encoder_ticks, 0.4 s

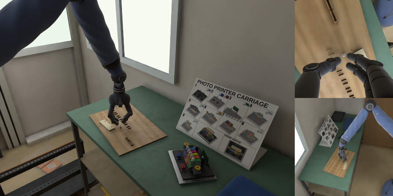R joints 4 129 -63 108 -25 25 27, 288 -886 54, 1 3 -100, 34 94 4, 14, tips 0 -19 176, 15 17 178, -15 17 178. Torso joints 626. Base. Camera -692 -567 736, 79 -39 -47, -45 -89 -1
2093,3520,1330,3276,1759,2334,2361,14,0,-19,176,15,17,178,-15,17,178,626,0,0,2048

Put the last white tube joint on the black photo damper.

2097,3518,1328,3276,1756,2332,2375,14,0,-19,176,15,17,178,-15,18,178,626,0,0,2048
